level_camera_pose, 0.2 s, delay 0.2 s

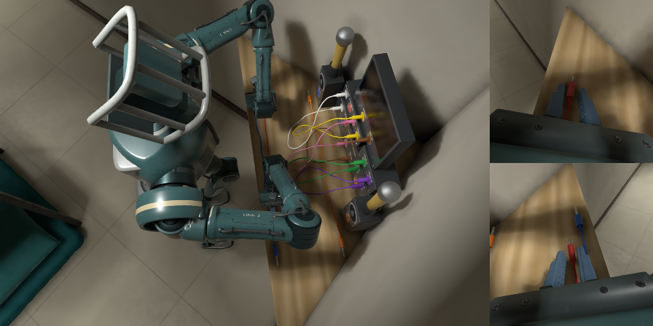R 55 1144 211, 8 64 -77, -99 -1 -11, 21. L -8 1144 732, -8 64 77, 99 0 11, 24. Base. Camera 1981, -5 94 35, 100 5 0
R514786303508564423401499489021 L498786433492564577599500511024 B500500500

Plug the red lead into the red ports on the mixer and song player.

R514791300509564423401499488021 L498791436491564576599500511024
